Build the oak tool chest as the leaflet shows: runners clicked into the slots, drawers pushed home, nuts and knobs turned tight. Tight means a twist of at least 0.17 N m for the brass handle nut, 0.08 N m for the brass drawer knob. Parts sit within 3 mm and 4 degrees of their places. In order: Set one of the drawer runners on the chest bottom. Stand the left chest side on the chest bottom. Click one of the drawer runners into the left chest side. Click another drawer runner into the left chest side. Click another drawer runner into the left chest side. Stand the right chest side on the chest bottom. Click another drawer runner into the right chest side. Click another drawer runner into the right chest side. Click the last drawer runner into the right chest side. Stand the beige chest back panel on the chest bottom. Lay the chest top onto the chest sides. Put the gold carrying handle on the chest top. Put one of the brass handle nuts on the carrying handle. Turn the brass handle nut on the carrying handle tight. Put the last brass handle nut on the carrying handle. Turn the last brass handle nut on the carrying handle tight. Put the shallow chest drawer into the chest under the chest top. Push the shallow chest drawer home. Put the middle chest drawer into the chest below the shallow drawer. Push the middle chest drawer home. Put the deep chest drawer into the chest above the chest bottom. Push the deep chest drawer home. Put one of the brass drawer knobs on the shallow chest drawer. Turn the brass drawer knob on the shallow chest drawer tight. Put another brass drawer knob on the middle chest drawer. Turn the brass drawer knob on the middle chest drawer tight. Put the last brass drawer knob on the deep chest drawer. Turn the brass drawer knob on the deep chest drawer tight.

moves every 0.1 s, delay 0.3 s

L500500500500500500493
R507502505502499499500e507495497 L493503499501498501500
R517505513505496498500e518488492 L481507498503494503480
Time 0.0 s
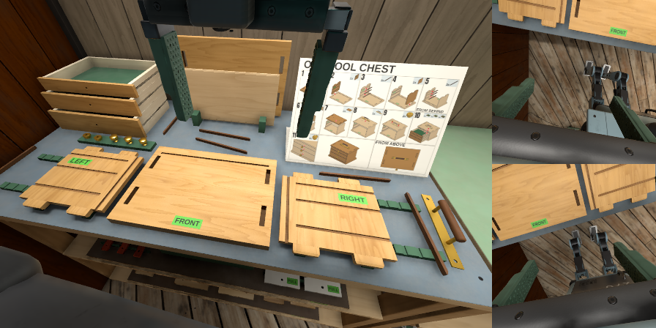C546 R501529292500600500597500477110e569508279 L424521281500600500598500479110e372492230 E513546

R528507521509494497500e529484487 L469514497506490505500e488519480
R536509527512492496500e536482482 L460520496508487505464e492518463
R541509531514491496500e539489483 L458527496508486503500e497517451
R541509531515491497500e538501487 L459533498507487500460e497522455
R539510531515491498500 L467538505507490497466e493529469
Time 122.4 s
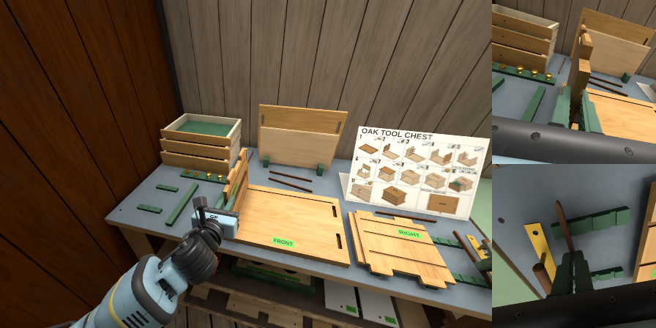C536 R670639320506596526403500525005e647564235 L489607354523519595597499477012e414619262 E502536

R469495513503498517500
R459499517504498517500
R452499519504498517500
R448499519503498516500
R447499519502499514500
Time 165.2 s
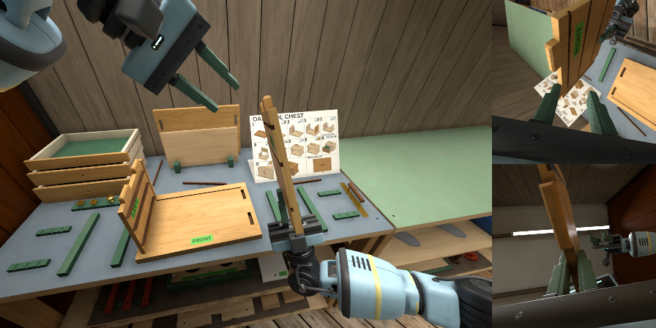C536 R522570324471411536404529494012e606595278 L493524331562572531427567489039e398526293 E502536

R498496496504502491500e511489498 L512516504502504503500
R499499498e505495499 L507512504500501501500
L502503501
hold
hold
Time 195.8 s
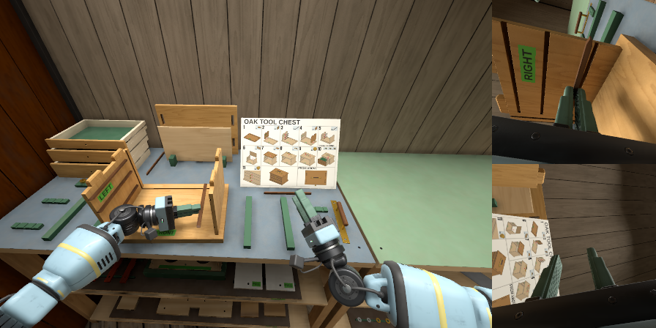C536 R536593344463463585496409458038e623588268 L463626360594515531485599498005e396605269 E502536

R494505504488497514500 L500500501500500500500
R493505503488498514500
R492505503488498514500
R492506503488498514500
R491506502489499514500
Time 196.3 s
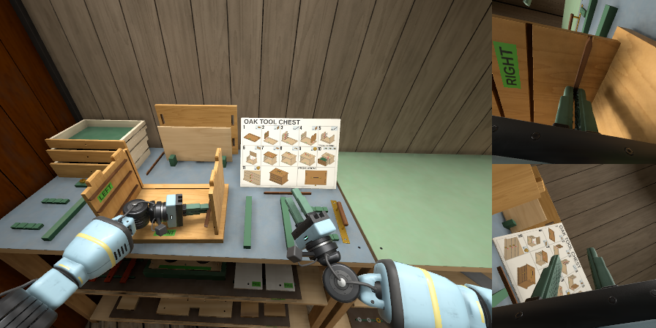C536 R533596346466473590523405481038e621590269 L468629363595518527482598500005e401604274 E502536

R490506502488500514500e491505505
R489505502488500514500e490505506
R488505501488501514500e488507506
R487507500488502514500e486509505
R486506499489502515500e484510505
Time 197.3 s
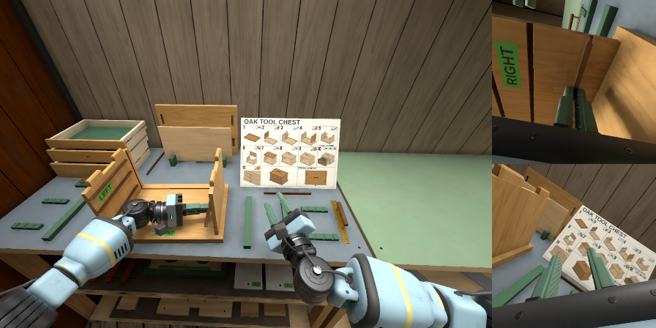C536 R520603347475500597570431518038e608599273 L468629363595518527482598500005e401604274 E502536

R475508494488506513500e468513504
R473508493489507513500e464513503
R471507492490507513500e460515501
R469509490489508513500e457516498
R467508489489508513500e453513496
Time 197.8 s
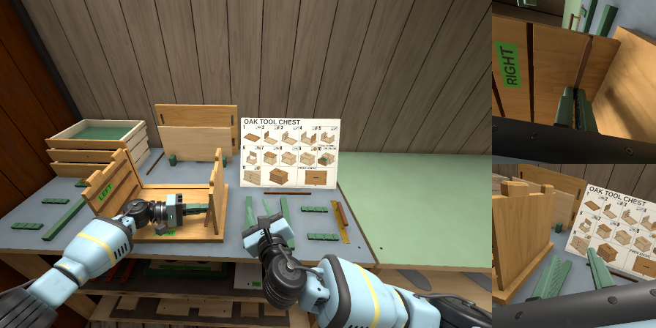C536 R508607345482516597587457523038e593607275 L468629363595518527482598500005e401604274 E502536

R464508488490509513500e450510494
R463509488490510512500e448508492
R465510491491510512500e450505491
R471510495492510511500e457502492
R482510506494507507500
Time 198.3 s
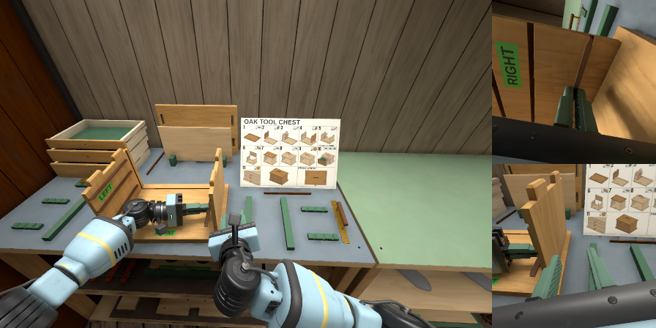C536 R491611339491531595598484515038e569614274 L468629363595518527482598500005e402604274 E502536

R493511517 L500500500
R499508516499500501500
hold
hold
hold
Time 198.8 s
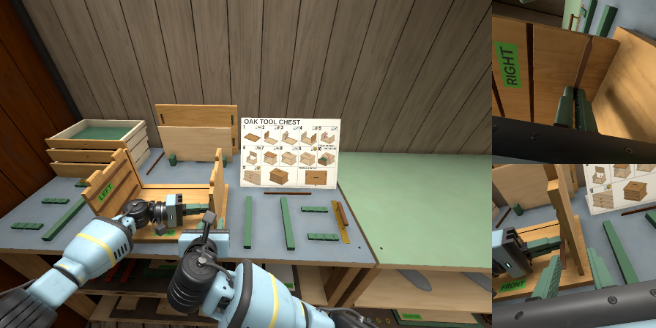C536 R478616340499542591600500501038e550614271 L468629363595518527482598500005e402604274 E502536

R500504506500500501500 L501501500
R501509512500499502494 L502503501
R501512517 L503503501500499500500
R501511519500499501492 L503502501
R500509517 L503503501
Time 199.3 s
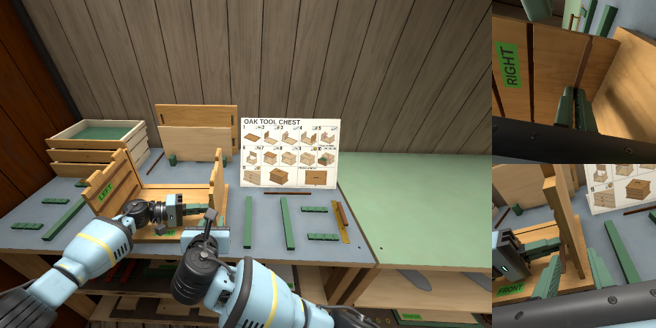C536 R478618342498543590600501502038e550614271 L468629363595518527482598500005e402604274 E502536

R500506512 L503503501
R500503506
hold
hold
R500500500500500500474 L500500500
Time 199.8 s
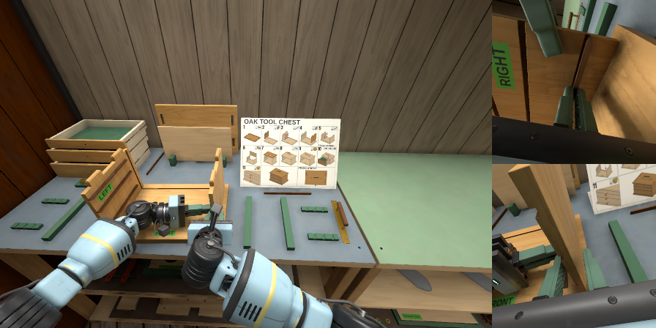C536 R478623351496543590600503503026e550613273 L470631364594518528482598500005e403605274 E502536

hold
hold
hold
hold
hold
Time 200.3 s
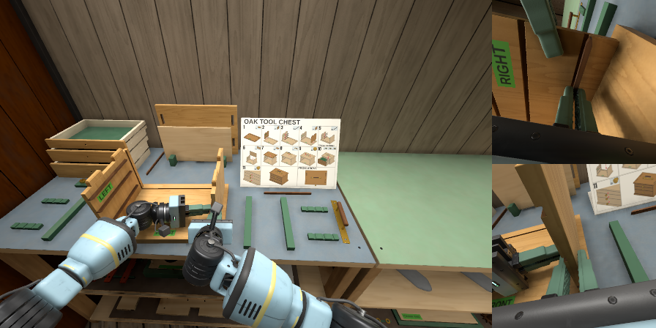C536 R478623351496543590600503503012e550613273 L470631364594518528482598500005e403605274 E502536

L501500499
L503500498
L504501497
L505500498
L506500500
L506500501
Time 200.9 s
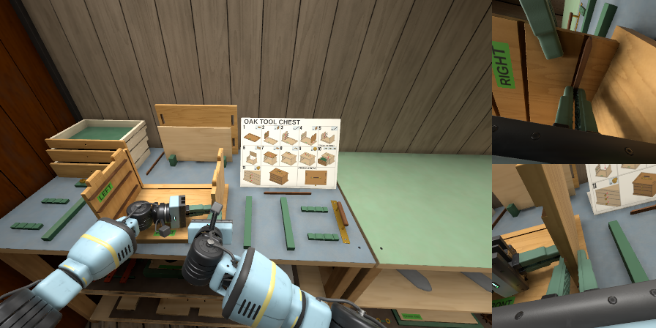C536 R478623351497543590600503502012e550613273 L470631363594518528482598500005e403605274 E502536

L504500500
L503500500
hold
L502500501
L501500503501500500500
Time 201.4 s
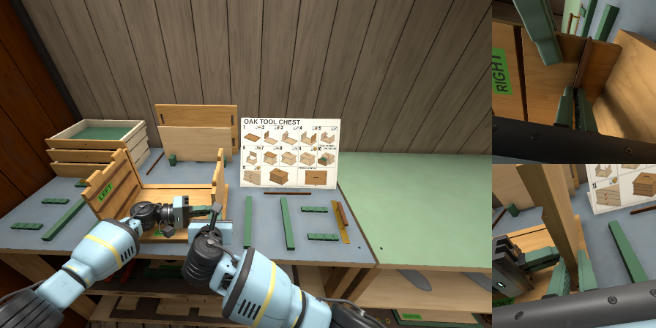C536 R478623351497543590600503502012e550613273 L473631363594518528482598500005e404606274 E502536

L501500504
L501500504
L502500503
hold
R499500500 L504500500
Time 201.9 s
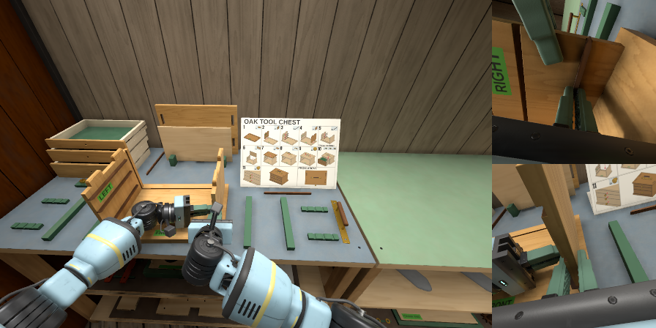C536 R478623352497543590600503502012e550613273 L474631364594517528482598500005e405606275 E502536

R498500500 L505500500
R497500500 L506500500
R496500500 L508500500
R495500500 L510500500
L511500500500501499500
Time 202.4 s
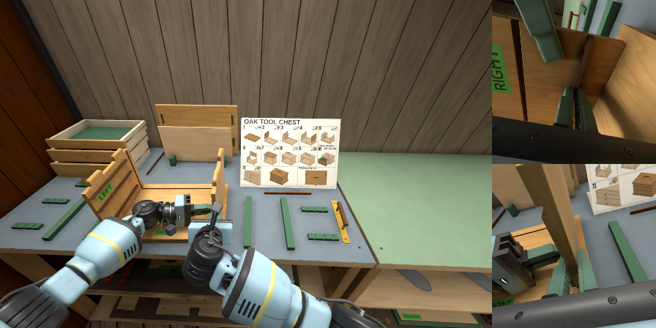C536 R478623352497543590600503502012e550613273 L474631365594518528482598500005e405606276 E502536

R494500499 L512500500
R493500499 L513500500
R500500500500500501500 L500500500500500500500
hold
hold
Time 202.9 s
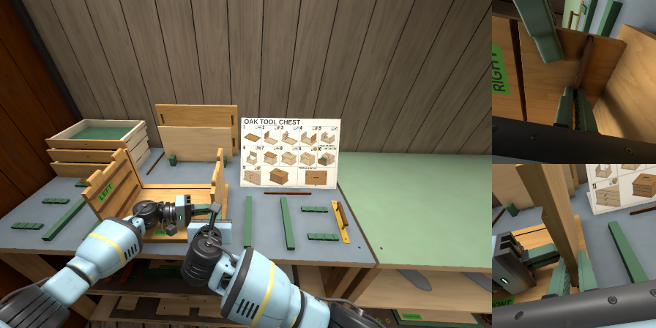C536 R478623352498543590600501502012e549613273 L474631365594517529482598500005e406606276 E502536

hold
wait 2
R500500500500499500500 L502499500501502500500
hold
R499500500 L502499500501502500500
R498500500 L503499500
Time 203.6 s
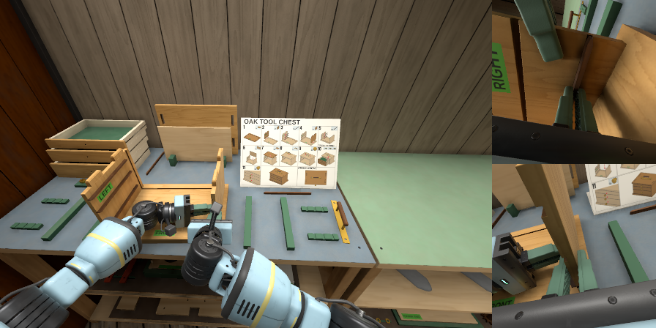C536 R478623351497543590600503502012e549613273 L474631365594517529482598499005e405606275 E502536

R497500500 L505499500
R496500500 L506499500
R496500500 L507499500
R495500500 L508499500
R494500500 L510499500
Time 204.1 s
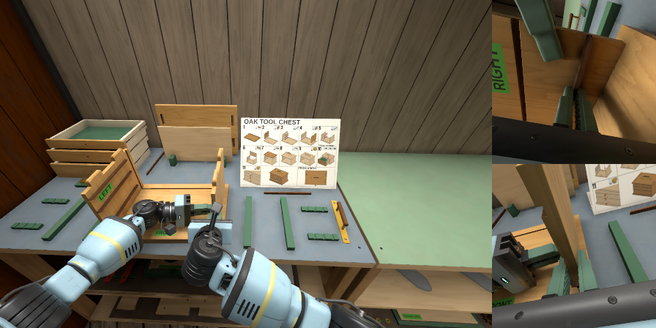C536 R478623352497543590600503502012e549613273 L474631365595517527482598500005e406605276 E502536

R493500500 L511499500
L513499500
R492500500 L514499500
R491500500 L516499500
R500500501500500500500 L500500501500500500500
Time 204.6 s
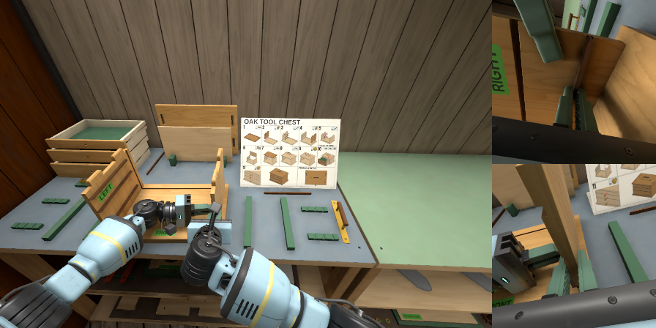C536 R478623352498543590600502501012e549613273 L474631365595518527482598499006e406605277 E502536

R500500500500499501500 L501499500501501500500
hold
L501499500501500500500
hold
hold
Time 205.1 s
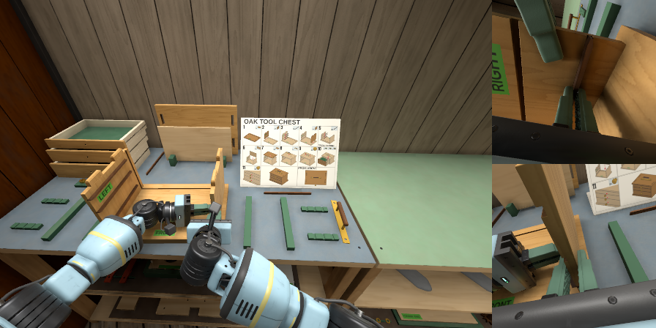C536 R478623351498543590600502502012e549613272 L474631364595518526482598499006e406605276 E502536

L500499500501500500514
R500500500500499501500 L499498500
L499498500
L499499500501500500500
hold
hold
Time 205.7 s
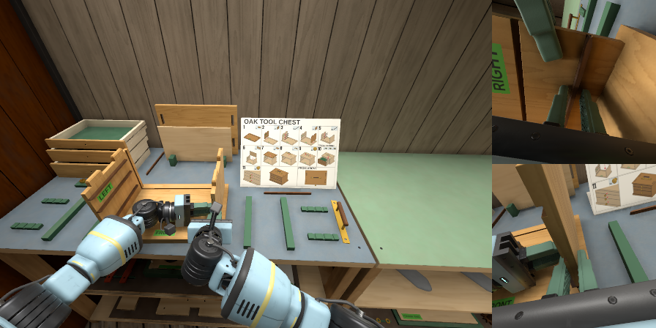C536 R478623351497543590600503502012e549613272 L474631364595518526482598500019e406605276 E502536

hold
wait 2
R500500500500499500524 L488499498
L478495496502500501503
L478484495507501503500
R500499498 L485472493511502504500
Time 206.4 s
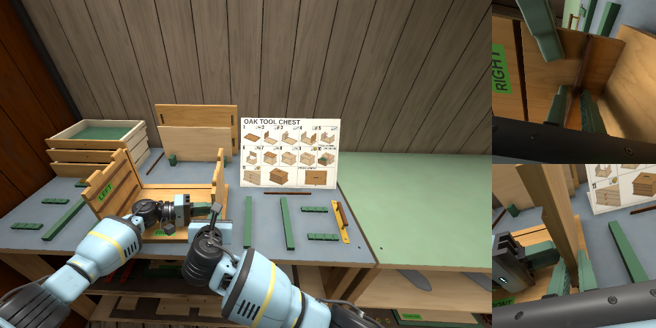C536 R478623351497543590600503502012e549613272 L473631364595517526482598501019e406605276 E502536

R501495489 L492461492512502505500
R502490479 L498456491511503506505
R505486474501497498500 L501452490509503506500
R512486475502494496500 L504452489508503506500
R527489483503491494500e540505500 L507453490508504506500
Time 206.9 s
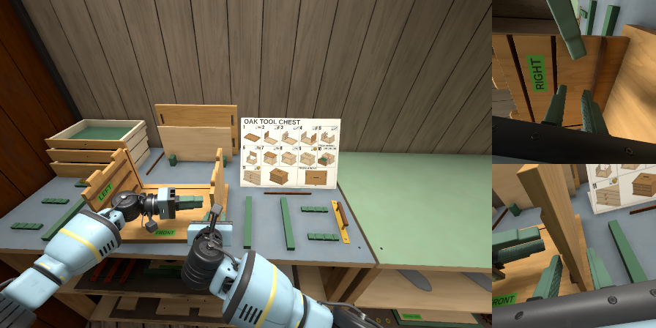C536 R478622348496543590600503503036e550614272 L465617361594520527475595517027e395601272 E502536

R538491492504490493500e553501502 L509453490507505506504
R536494496505491494500e549499500 L511455489507506507500
R525496495504493495500 L513457487507507508500
R513498496502496497500 L517463486507509509500
L520470486507511510500
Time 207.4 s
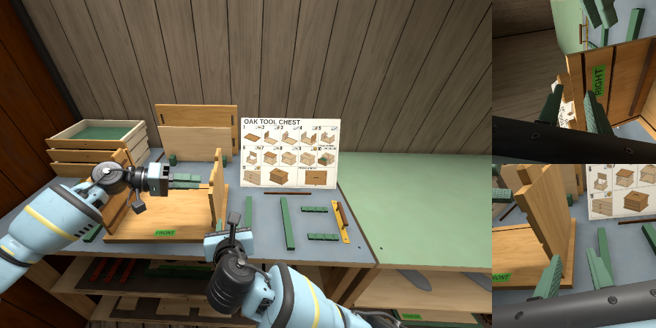C536 R491615339487539591598493517036e566617270 L468591356593528524466588533031e385590273 E502536

L523484487506512510500
L525495487506512510503
L526502486505513510500
L525504485503513511500
L525500485502513510500
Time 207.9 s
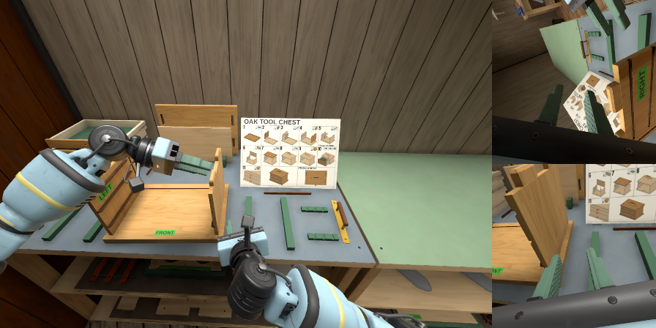C536 R496615337484537592597490522036e576616269 L479576348590542510459576550031e387579282 E502536

L525492484502513509500
L520486485501511508500
L514484488500508506500
L507489493
hold
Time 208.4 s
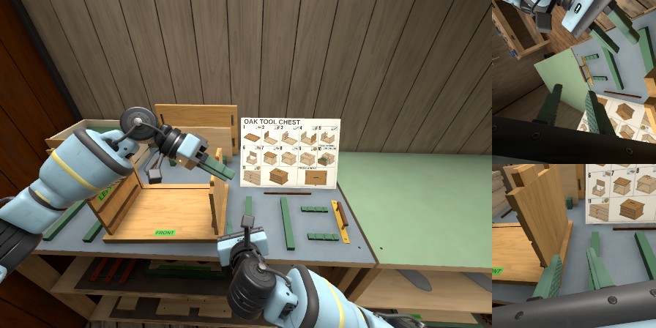C536 R496615338484537592597490521036e576616269 L493574340581558492460565564034e398573293 E502536

hold
hold
hold
hold
B501498500
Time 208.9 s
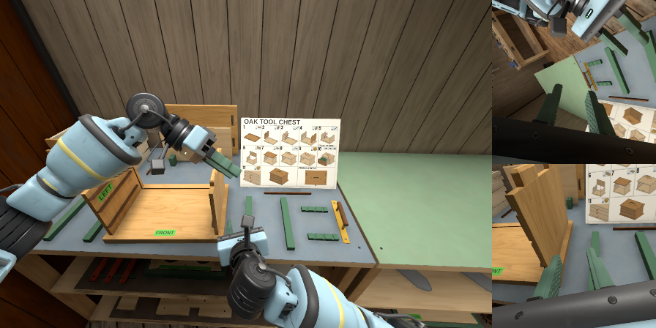C536 R496615338484537592597490521036e576616269 L495571338578561488461564566034e402569296 E502536

B502495500
B503491500
B505488500
B506484500
B507481500
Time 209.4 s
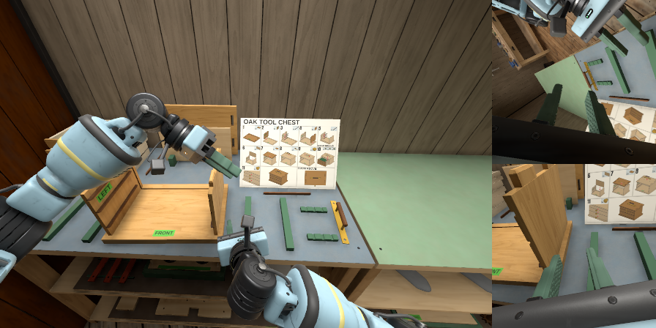C536 R496615338484537592597490521036e576616269 L495571338578561488461564566034e402569296 E502536

B508479499
B510476499
B511474500
B511471500
B512469499
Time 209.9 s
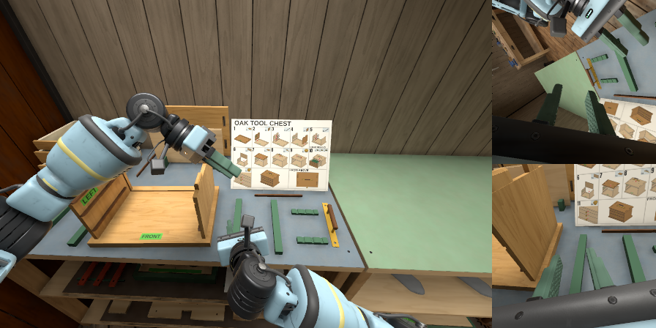C536 R496615338484537592597490521036e575616269 L495571338578561488461564566034e400569296 E502536

B513467499
B513466499
B514464500
B515463500
B515462499
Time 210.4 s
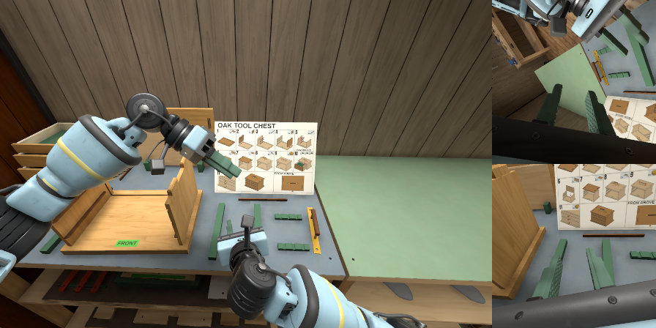C536 R496615338484537592597490521036e574616269 L495571338578561488461564566034e400569296 E502536

B515461499
B515461499
B515461499
B515462499
B515462500
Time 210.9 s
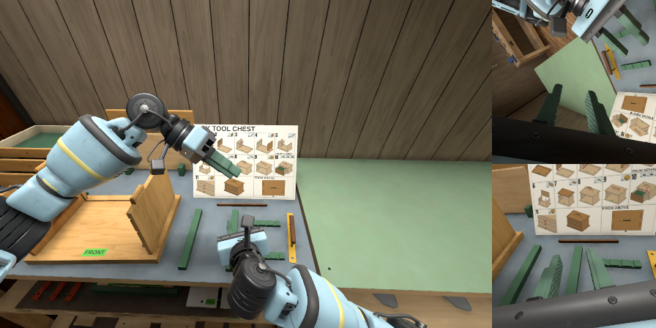C536 R496615338484537592597490521036e574616269 L495571338578561488461564566034e400569295 E502536

B514463500
B514464499
B514466499
B513467499
B512469500
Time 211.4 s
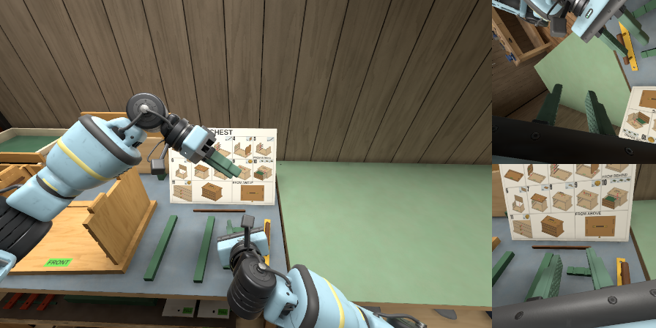C536 R496615337484537592597490521036e574616269 L495571338578561488461564566034e399569295 E502536

B511471500
B510473499
B509476499
B509479500
B507482500
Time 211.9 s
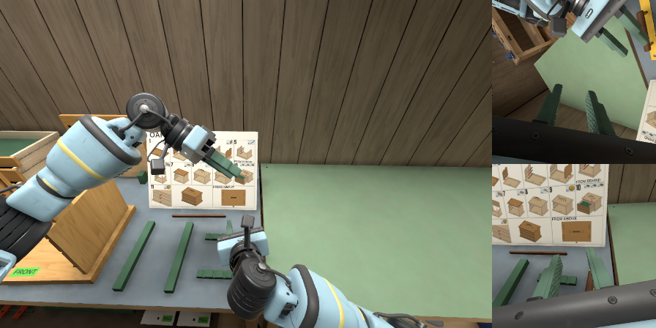C536 R496615338484537592597490521036e574616269 L495571338578561488461564566034e400569296 E502536

B506485500
B505488500
B504491500
B502494499
hold
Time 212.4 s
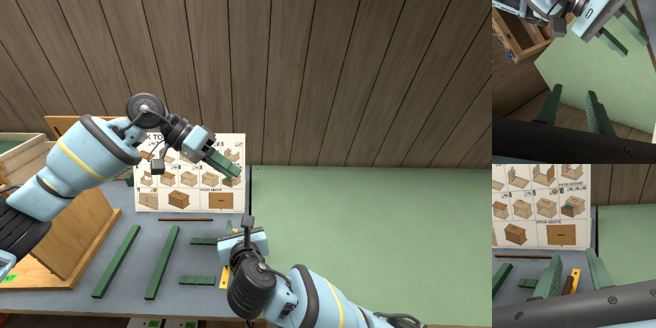C536 R496615338484537592597490521036e575616269 L495571338578561488461564566034e401569296 E502536

hold
hold
hold
hold
hold
